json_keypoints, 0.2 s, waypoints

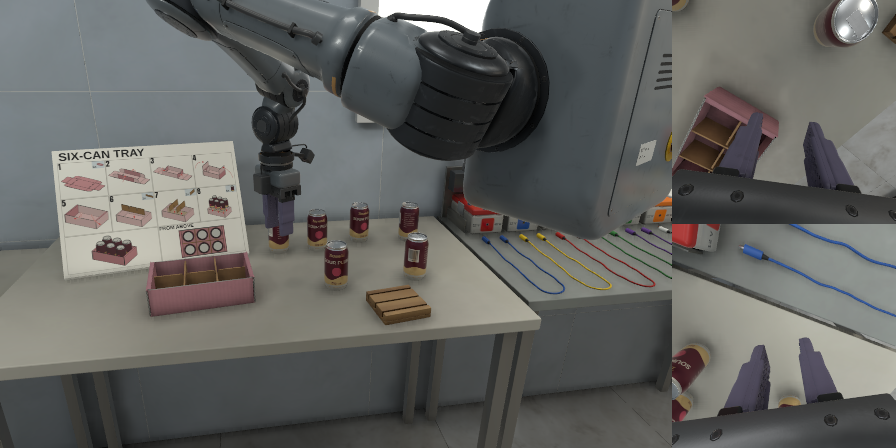R 339 -342 149, 0 0 -100, -100 -2 0, 32. L 494 150 159, 0 0 -100, -100 1 0, 44. Base. Camera -254 642 511, 70 -61 -36, -65 -76 2
{"right": {"points": [338.5, -342.8, 268.6, 365.1, -341.9, 148.7, 313.0, -343.0, 148.5]}, "left": {"points": [494.5, 150.8, 278.9, 462.5, 150.6, 159.0, 526.2, 149.9, 158.9]}, "base": [0.0, 0.0, 0.000]}

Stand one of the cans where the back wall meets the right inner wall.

{"right": {"points": [338.3, -342.7, 268.7, 364.9, -341.9, 148.8, 312.8, -342.9, 148.6]}, "left": {"points": [489.3, 140.9, 276.9, 440.4, 142.1, 157.0, 537.9, 138.5, 156.9]}, "base": [0.1, 0.0, 0.000]}
